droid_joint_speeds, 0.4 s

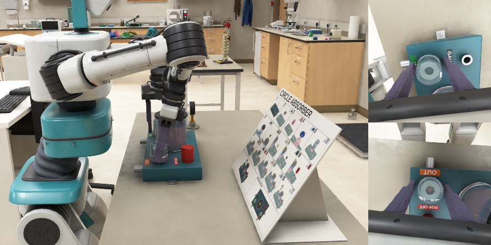R joints 108 26 -114 121 -68 67 -85, 279 -69 72, -25 5 -97, 19 98 0, 67. L joints 86 55 -90 137 86 -90 -13, 304 191 69, 0 0 -100, 100 -9 0, 67. Torso joints 323. Base. Camera 214 -1178 506, 12 95 -29, 99 -13 -1

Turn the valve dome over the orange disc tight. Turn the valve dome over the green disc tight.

[0.10, -0.18, 0.03, 0.29, -0.49, 0.03, -0.59, 0.48, -0.01, 0.00, -0.01, 0.00, -0.01, 0.00, 0.00, 0.48, 0.003, 0.000, 0.000, 0.000]
